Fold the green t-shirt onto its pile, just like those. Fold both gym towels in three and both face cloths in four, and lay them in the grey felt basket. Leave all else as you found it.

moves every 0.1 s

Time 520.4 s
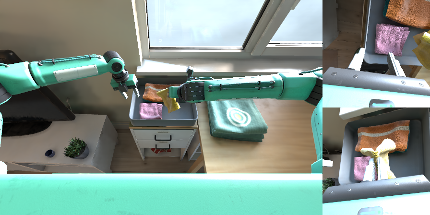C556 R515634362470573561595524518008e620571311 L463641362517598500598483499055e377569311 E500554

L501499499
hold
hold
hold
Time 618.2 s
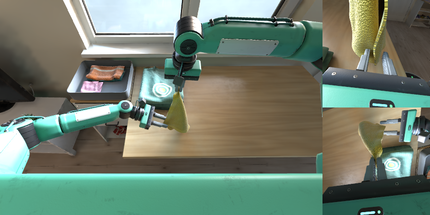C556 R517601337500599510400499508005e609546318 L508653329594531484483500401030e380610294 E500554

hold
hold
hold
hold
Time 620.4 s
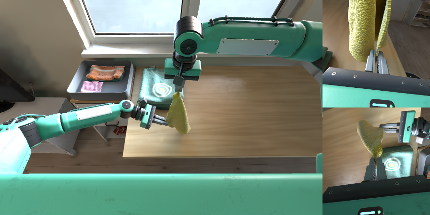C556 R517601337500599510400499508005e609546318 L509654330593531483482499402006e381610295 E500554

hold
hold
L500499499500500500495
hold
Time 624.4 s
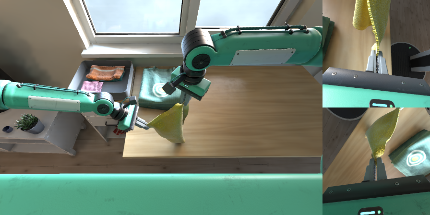C556 R522603322500600506423496564005e615546315 L485641318568573494489501401003e365563301 E500554

R504503488499513500500 L486486490501498511500
R504503487499513501500 L487485490500498511500
R504503488499512501500 L488485490500498511500
R504504488499512501500 L490484490501499511500
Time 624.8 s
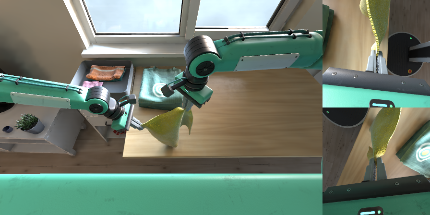C556 R524604318500600504435497576005e616547314 L479635314556582496492500400003e364554301 E500554

R504504488499513500500 L491484490501499511500
R504504488499513500500e503498498 L491484490501498511500
R503504488500512501500e503499498 L492483490501498511500e506479504
R504504488500513501500 L493483490500499511500e511476507
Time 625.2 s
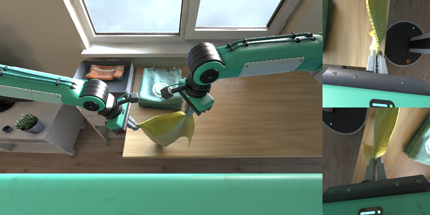C556 R525607312500600503453497588005e618547313 L475627310540592499494501400003e366545301 E500554

R504505488499513500500 L494483490500499511500
R504506488499512500500 L495483490500498511500
R504506488499512500500 L496482490500498511500
R504507488499513501500 L497482490501498511500
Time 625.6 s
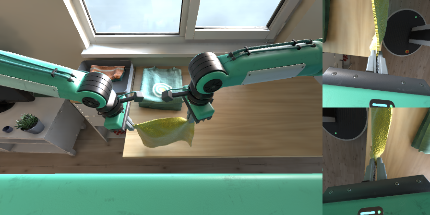C556 R527610307500600502472498596005e619548313 L473619306524597500496500400003e371535304 E500554

R504507488499512501500 L498483490501499510500
R504506489499511500500 L500484491500499509500
R503505490499511500500 L501486492500499509500
R502505491499509500500 L501487493500499508500
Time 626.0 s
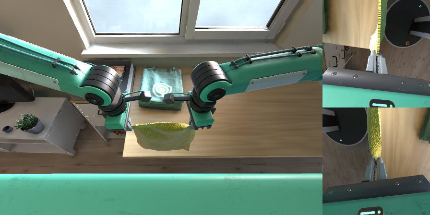C556 R528613303500600500489500599005e620551312 L472613302510599500498501400003e379526308 E500554

R502505492500508500500 L501489494500498507500e516482505
R502504493500507500500 L501491494500499506500
R501503494500505500500 L501493495500499504500
R501502496500504500500 L501494497500499503500
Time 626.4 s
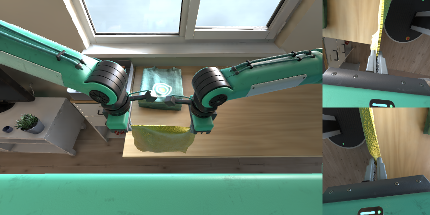C556 R529614301500600500497500600005e620552312 L473609301503600501499501400003e386519310 E500554

R500501497 L501496497
R500501498500501500500 L500497498500500501500
R500500498500501500500
L500499499
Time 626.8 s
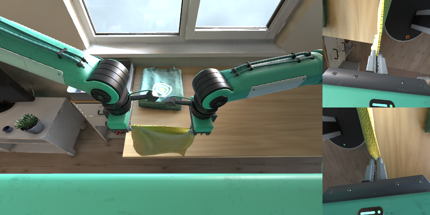C556 R529615300500600500500500600005e620553312 L473608300501600500499500400003e387518310 E500554

hold
hold
hold
hold
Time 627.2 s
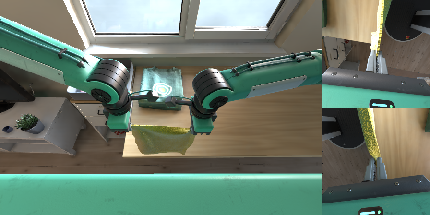C556 R529615300500600500500500600005e620553312 L473608300501600500499500400003e387518310 E500554

hold
R499499499 L499500499
hold
hold
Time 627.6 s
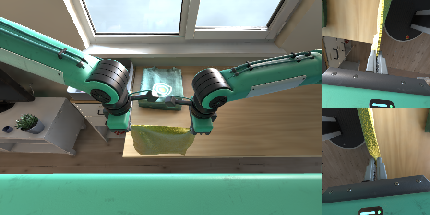C556 R529615300500600500500500600005e620553312 L473608300501600500499500400003e387518310 E500554

hold
R500500499
hold
hold
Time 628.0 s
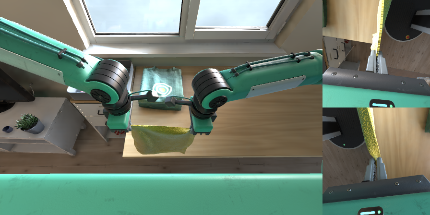C556 R529615300500600500500500600005e620553312 L473608300501600500499500400003e387518310 E500554

R500499499
hold
hold
hold
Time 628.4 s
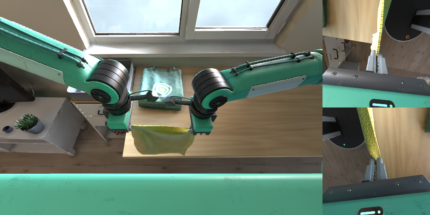C556 R529615300500600500500500600005e620553312 L473608300501600500499500400003e387518310 E500554

hold
hold
hold
hold
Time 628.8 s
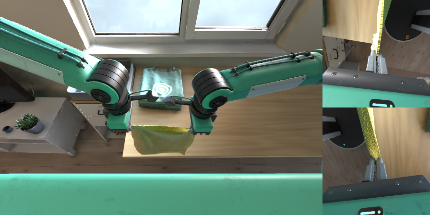C556 R529615300500600500500500600005e620553312 L473608300501600500499500400003e387518310 E500554

hold
hold
hold
R500501501 L499502500500499500500
R501502503 L499504502
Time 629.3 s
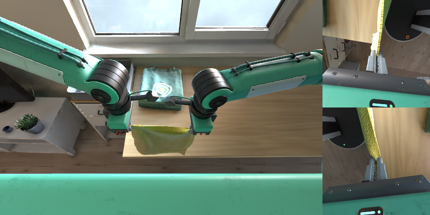C556 R529615300500600500500500600005e620553312 L473608300501600500499500400003e387519310 E500554

R501503505 L498506505
R501504505 L498507506500500501500
R501504504 L498506504
R501503503 L498504503500499500500
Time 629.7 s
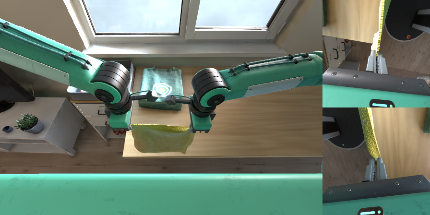C556 R529617303500600500500500600005e621554311 L472612303500600500500500400003e387521311 E500554

R501501502 L499502501
R500500500
hold
hold
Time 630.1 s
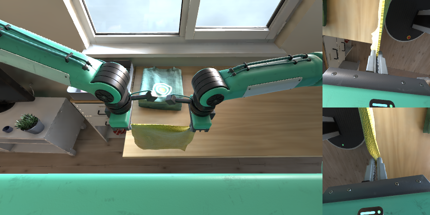C556 R529618304500600500500500600005e621554311 L472613303500600500500500400003e387521311 E500554

hold
hold
hold
hold
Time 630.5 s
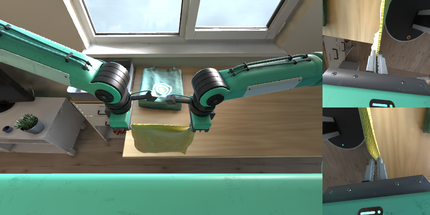C556 R529618304500600500500500600005e621554311 L472613303500600500500500400003e387521311 E500554

hold
hold
hold
hold
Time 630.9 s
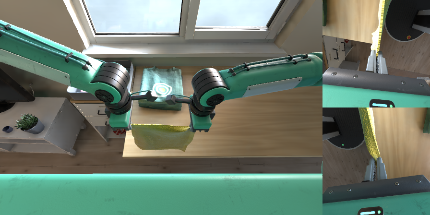C556 R529618304500600500500500600005e621554311 L472613303500600500500500400003e387521311 E500554

hold
hold
hold
hold
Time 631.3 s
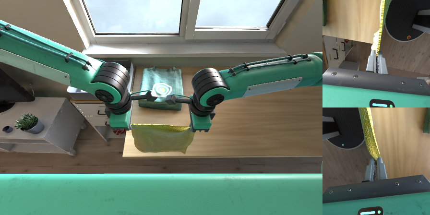C556 R529618304500600500500500600005e621554311 L472613303500600500500500400003e387521311 E500554

hold
R500500500 L500501500
R500502501 L500502501
R500505503 L500505503
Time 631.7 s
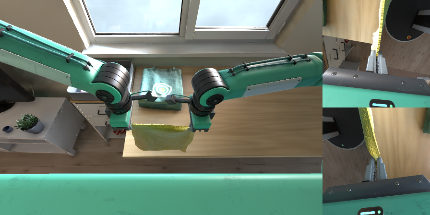C556 R529618304500600500500500600005e621555311 L472613304500600500500500400003e387522311 E500554

R500507504 L500508505
R500510507 L501510508
R499512510 L501512510500501500500
R500514512500500499500e498505502 L500515513e501507504
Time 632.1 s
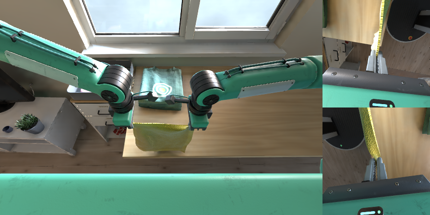C556 R529623308500600500500500600005e621558311 L472618308500600500500500400003e387525313 E500554

R500516515e498505501 L500516516e502508505
R499516517 L500515518
R499516518 L500516519
R500516519 L500516520
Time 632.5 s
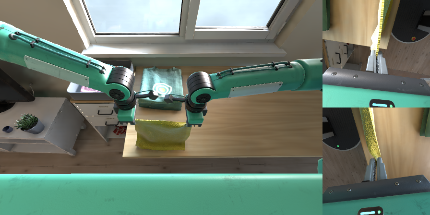C556 R529630315501600500500500600005e620561312 L472626316500600500499500400003e389530315 E500554

R500516519 L500515521
R500515520 L500515521
R499515520 L499515522
R499514520 L499514522
